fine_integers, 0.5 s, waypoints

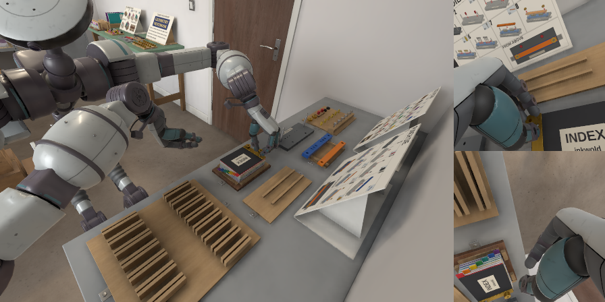R 496 216 143, 59 74 -33, -56 7 -83, 4, tips 21 41 153, 24 76 154, 9 54 93. L 653 413 87, 0 0 -100, -98 -20 0, 8, tips 21 -42 153, 34 -72 154, 9 -70 154. Base. Camera 948 -196 584, -47 63 -62, 77 64 6
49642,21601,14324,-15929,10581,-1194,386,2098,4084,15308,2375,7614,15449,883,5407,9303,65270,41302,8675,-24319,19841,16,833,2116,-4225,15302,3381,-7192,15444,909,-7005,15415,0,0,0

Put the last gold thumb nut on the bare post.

49651,21612,14309,-15927,10582,-1195,390,2105,4061,15312,2374,7624,15449,883,5406,9314,65298,41260,8188,-23288,21035,34,0,2226,-5366,14992,3259,-6600,15245,834,-6551,15202,-4,2,-2
